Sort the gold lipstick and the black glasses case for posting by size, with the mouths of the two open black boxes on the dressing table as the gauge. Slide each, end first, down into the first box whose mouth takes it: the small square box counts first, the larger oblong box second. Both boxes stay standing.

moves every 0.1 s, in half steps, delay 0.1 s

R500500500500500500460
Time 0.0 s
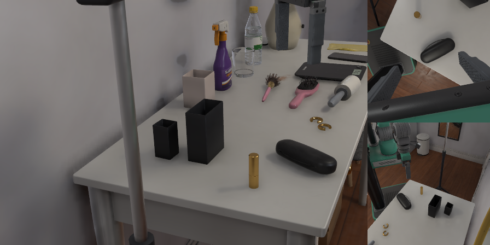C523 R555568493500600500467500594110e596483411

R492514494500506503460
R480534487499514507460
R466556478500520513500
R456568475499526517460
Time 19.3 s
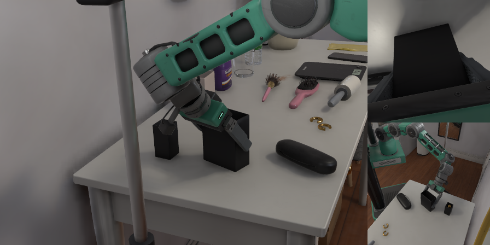C523 R521622512545576546429500570100e543529429

hold
hold
hold
R498498499495500503500
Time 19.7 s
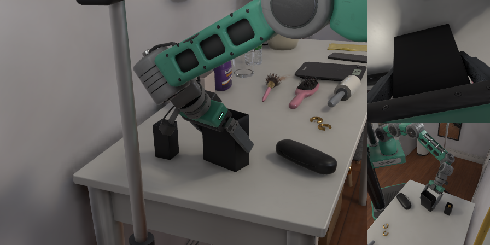C523 R521623512545576546429500570110e543529429

R498496499491500508500
R500494497487500513500
R500492497485500516500
R497492497482500519500
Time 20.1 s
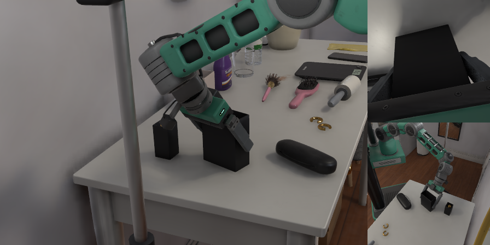C523 R521622512541581542429500570110e546525430

R496490499478500521500
R497488497477500522500
R498490496477500522500
R497490495476500524500
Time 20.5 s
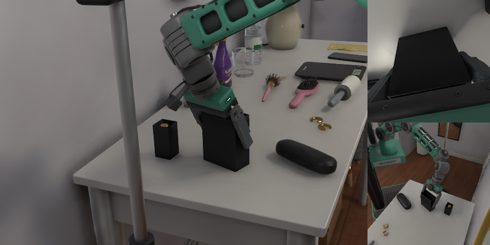C523 R520620511529591530429500570110e553516433

R495488496476500524500
R497486497477500522500
R495488496477500522500
R495488496476500524500
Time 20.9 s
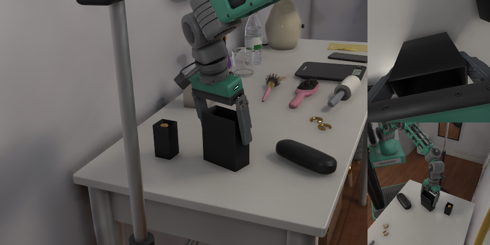C523 R520618510514598514429500570110e562510437

R497488497476500524500
R497488497480500522500
R497490497482500519500
R497492497485500516500
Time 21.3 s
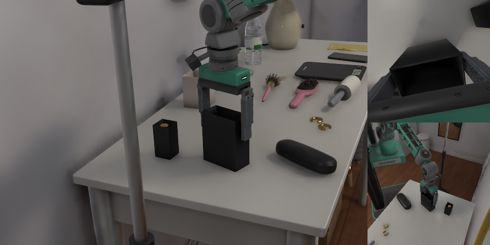C523 R519616510499600499429500570110e570508443

R497494500488502511500
R500498500492500507500
R500500500
hold
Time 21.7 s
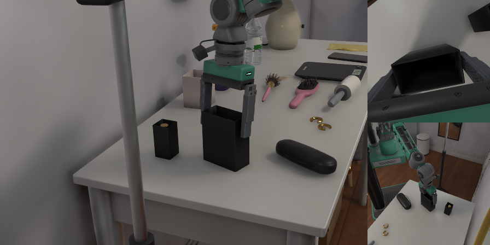C523 R518614509491599490429500570110e573510447

hold
hold
R500500500500500500497
hold
hold
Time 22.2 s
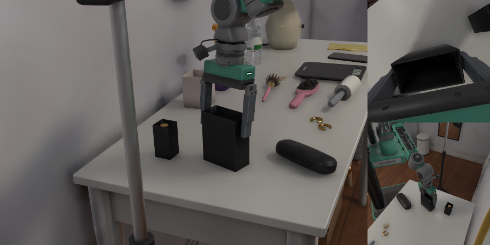C523 R518614509490599490429500570110e573510447

hold
R500500500500500500497
hold
R500500500500500500497
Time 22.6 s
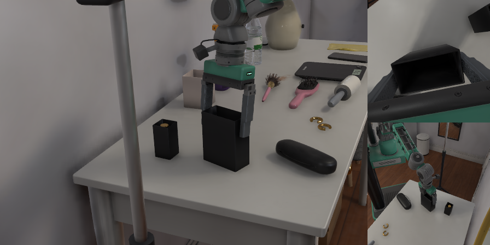C523 R518614509490599490429500570104e573510447

hold
R500500500500500500497
hold
R500500500500500500497
R500500500500500500497
R500500500500500500497
R500500500500500500497
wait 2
R499490502500506500497
R495480503500514500500
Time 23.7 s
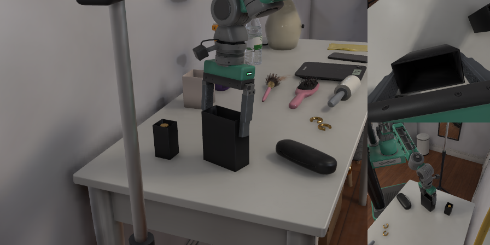C523 R518614509490599490429500570099e573510447

R492480507502520501500
R491490508500526500500
R490496510500532500500
R488498511500536500500
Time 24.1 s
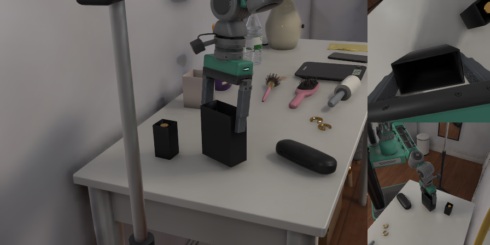C523 R517611511489599491439500579099e574509446

R488498511500536500500
R487500513500538500500
R487500513500538500500
R487500513500538500500
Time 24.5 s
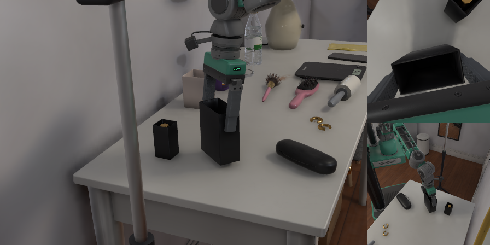C523 R515611513487599495461500592099e573510446

R489500514502538501500
R489500514502538501500
R488498511500538500500
R487498513500538500500
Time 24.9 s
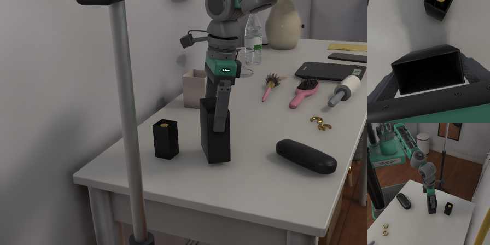C523 R512611516486599499488500599099e572511446

R488500511500538500500
R490500512500538500500
R489500514500538500500
R487500513500536500500
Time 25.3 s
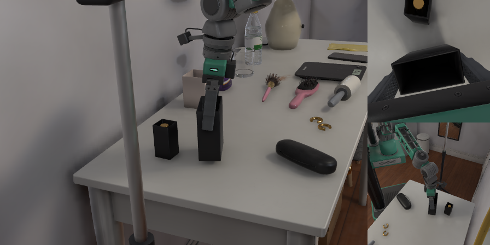C523 R510611518486599502516500599099e570512446

R488500511500532500500
R492502509502528501500
R494512508502522501500
R496518505500516500500
